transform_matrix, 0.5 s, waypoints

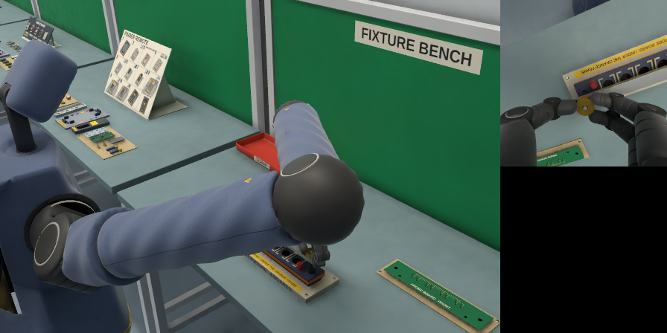R 574 -316 93, 0 0 -100, 30 96 0, 18, tips 0 -21 158, 15 19 159, -15 19 160. Base. Camera -37 -1177 927, 41 77 -49, 87 -50 -5
matrix: -0.955 0.296 -0.001 0.574 0.296 0.955 0.002 -0.316 0.002 0.002 -1.000 0.093; gripper: 0.018; thumb: 0.000 -0.021 0.158; index: 0.015 0.019 0.159; middle: -0.015 0.019 0.160
base: 0.000 0.000 0.000

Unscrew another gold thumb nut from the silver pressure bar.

matrix: -0.800 -0.600 0.000 0.575 -0.600 0.800 0.000 -0.315 0.000 0.000 -1.000 0.093; gripper: 0.003; thumb: 0.000 -0.016 0.155; index: 0.015 0.014 0.157; middle: -0.015 0.014 0.157
base: 0.000 0.001 0.000
